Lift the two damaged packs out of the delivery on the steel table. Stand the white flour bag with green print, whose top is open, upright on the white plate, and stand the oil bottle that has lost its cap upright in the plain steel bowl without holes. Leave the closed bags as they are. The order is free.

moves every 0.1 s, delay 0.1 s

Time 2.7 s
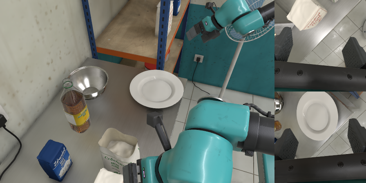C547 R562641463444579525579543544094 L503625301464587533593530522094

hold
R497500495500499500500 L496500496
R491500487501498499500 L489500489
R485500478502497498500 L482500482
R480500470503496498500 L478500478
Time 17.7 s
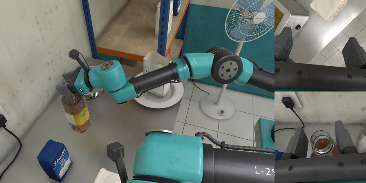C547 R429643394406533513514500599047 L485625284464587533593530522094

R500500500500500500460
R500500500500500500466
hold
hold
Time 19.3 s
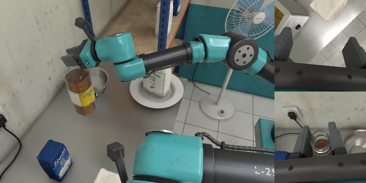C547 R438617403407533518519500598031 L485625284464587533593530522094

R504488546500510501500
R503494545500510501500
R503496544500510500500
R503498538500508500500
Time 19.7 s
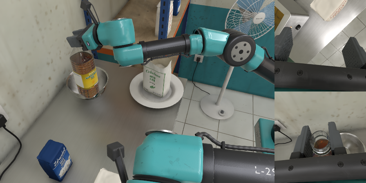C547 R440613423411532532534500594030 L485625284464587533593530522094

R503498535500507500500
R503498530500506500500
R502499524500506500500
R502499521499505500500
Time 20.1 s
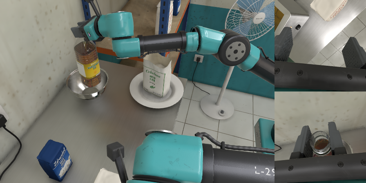C547 R441612437415532541544500590030 L485625284464587533593530522094

R501499515499503500500
R502497508
hold
hold
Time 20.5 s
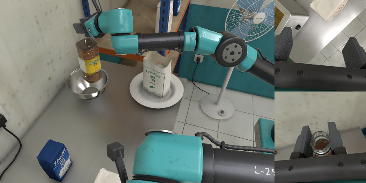C547 R442612443417533544547500588030 L485625284464588533593530522094

hold
R496507501
R491517502
R487526503
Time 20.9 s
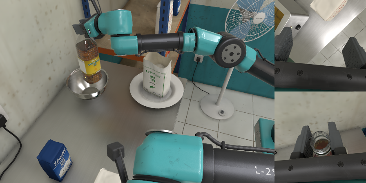C547 R440615443417533544547500588030 L485625284464587533593530522094

R487529503
R488530502
R491527501
R495524501
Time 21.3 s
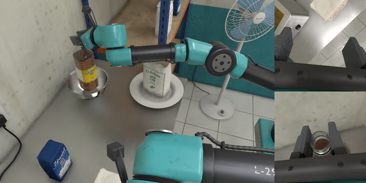C547 R435628444417533544547500588030 L485625284464588533593530522094

R498522501
R500518499
R501515499
R501511500
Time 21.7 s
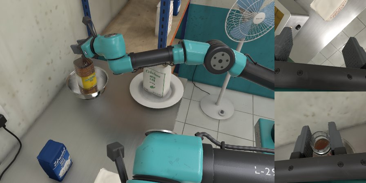C547 R434638444417533544547500588030 L485625284464587533593530522094

R501508501
R501504500
hold
hold
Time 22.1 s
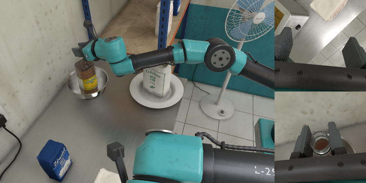C547 R434641445416532545547500588030 L485625284464587533593530522094

hold
R500502500500500500540
R500502500500500500540
R500502500499500500540
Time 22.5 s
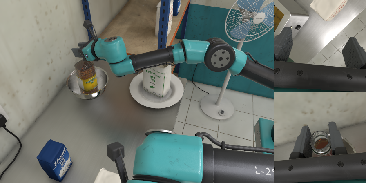C547 R434641445416532545547500588036 L485625284464587533593530522094

R500500500499500500540
R500500500500500500540
R500500500500500500535
R500501500
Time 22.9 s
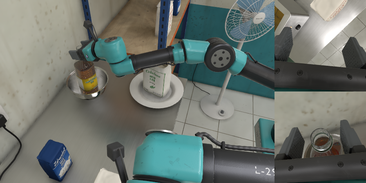C547 R434641445416532544547500588072 L485625284464587533593530522094

hold
hold
hold
R504497498
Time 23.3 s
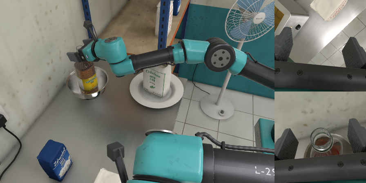C547 R434641445416532544547500588094 L485625284464587533593530522094

R512493494
R520489489
R527486486
R533483484
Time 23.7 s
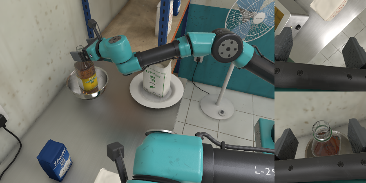C547 R440638441416532544547500588094 L485625284464587533593530522094

R537481483
R538482484500500499500
R536484487
R531487490
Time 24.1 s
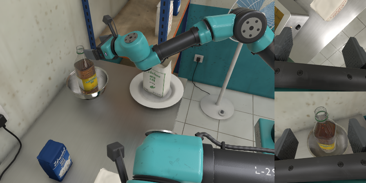C547 R456630434416532544547500588094 L485625284464587533593530522094

R524489493
R515493496
R506497498
hold
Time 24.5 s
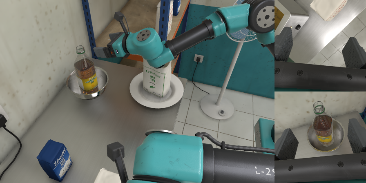C547 R465626431416532544547500588094 L485625284464587533593530522094

R500500500
hold
hold
hold
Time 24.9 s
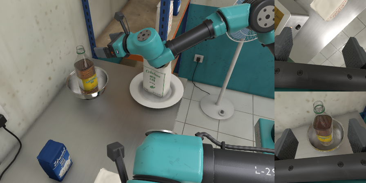C547 R465626431417533544547500588094 L485625284464587533593530522094

hold
hold
hold
hold
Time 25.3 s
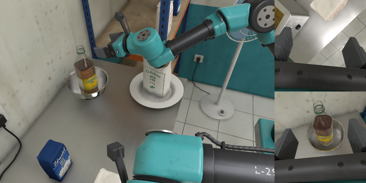C547 R465626431417533544547500588094 L485625284464587533593530522094

done
